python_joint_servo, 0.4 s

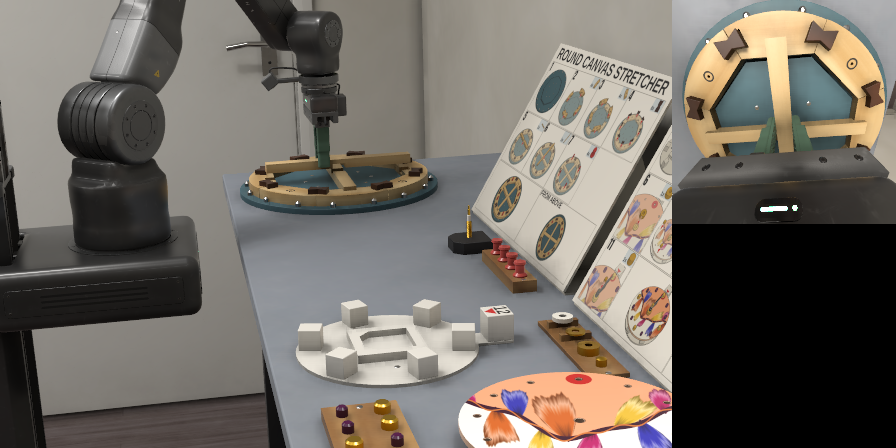R joints -47 37 98 0 45 46, 407 278 57, 0 0 -100, -1 100 0, 21. Torso joints 487. Base. Camera 161 -1666 488, 13 95 -27, 99 -15 -5
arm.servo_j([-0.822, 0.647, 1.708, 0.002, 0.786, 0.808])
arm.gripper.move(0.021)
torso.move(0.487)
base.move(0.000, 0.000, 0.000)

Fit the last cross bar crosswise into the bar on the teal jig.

arm.servo_j([-0.820, 0.649, 1.711, 0.001, 0.781, 0.807])
arm.gripper.move(0.000)
